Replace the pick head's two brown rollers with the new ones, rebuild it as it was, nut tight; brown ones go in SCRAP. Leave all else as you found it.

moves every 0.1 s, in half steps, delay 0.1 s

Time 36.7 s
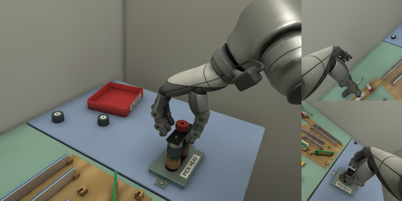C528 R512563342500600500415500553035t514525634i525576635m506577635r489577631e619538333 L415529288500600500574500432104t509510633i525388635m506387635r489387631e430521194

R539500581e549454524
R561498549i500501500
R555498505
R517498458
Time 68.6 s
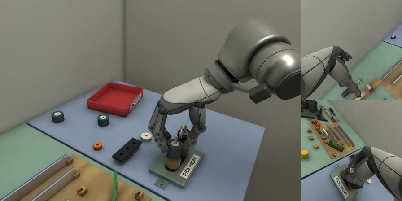C528 R514572342500600500401500511025t515530634i525571636m506571635r489566632e627526340 L415529289500600500574500432104t509510633i525388635m506387635r489387631e430521194

R500448497t500509498
R501438499t500509498
R501438499t501511498
R503444506t501511497
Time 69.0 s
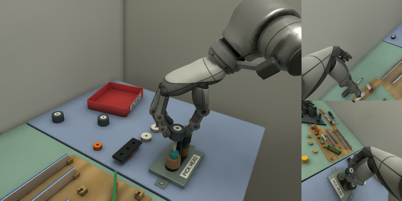C528 R514561342500600500401500511025t515530634i525571635m506571635r489566632e627521344 L415529289500600500574500432104t509510633i525388635m506387635r489387631e430521194

R508454521500504500500t501511497i499494498
R517472546500510500500t500511497
R528490573500516500500t500510497i499493498m500496499
R534510587499518499500t500510497
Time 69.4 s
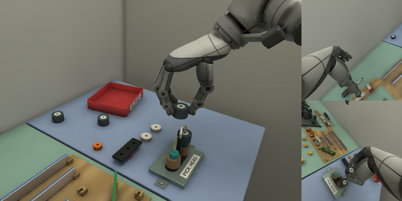C528 R517554352500600500402500517024t515531634i525571635m506571635r489566632e630514347 L415529289500600500574500432104t509510633i525388635m506387635r489387631e430521194

R535526591500518500500t500510498
R531542584501516501500t500510498
R526560569503514500500t500510498
R520576552501512499500t500510497
